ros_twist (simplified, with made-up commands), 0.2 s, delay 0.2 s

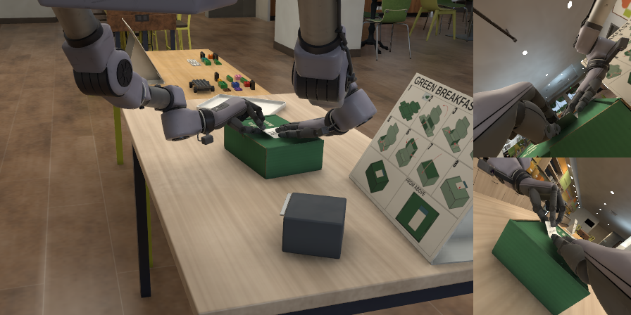R 612 -113 837, 17 20 -96, 55 79 26, 33, tips 56 104 74, 31 146 93, 5 158 96, -20 148 94, -44 120 88. L 616 10 903, 57 -59 -57, -41 41 -82, 0, tips 14 -37 125, 21 -50 125, 5 -53 124, -12 -43 56, -28 -40 51. Base. Camera -727 -389 1345, 88 30 -35, 33 -94 1

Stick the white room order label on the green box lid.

right_twist: {linear: {x: 0.000, y: 0.000, z: 0.000}, angular: {x: 0.00, y: 0.00, z: 0.00}}
right_gripper: {position: 0.017}
right_thumb: {thumb_x: 0.000, thumb_y: 0.000, thumb_z: 0.000}
right_index: {index_x: 0.000, index_y: 0.000, index_z: 0.000}
right_middle: {middle_x: 0.000, middle_y: -0.016, middle_z: 0.013}
right_ring: {ring_x: 0.000, ring_y: -0.006, ring_z: 0.005}
right_little: {little_x: 0.003, little_y: -0.009, little_z: 0.012}
left_twist: {linear: {x: -0.027, y: 0.023, z: 0.003}, angular: {x: 0.00, y: 0.00, z: 0.00}}
left_gripper: {position: 0.015}
left_thumb: {thumb_x: 0.004, thumb_y: 0.032, thumb_z: 0.000}
left_index: {index_x: 0.003, index_y: -0.038, index_z: -0.003}
left_middle: {middle_x: 0.000, middle_y: -0.024, middle_z: 0.002}
left_ring: {ring_x: -0.001, ring_y: 0.003, ring_z: 0.020}
left_little: {little_x: 0.001, little_y: 0.006, little_z: 0.016}
cmd_vel: {linear: {x: 0.000, y: 0.000}, angular: {z: 0.00}}
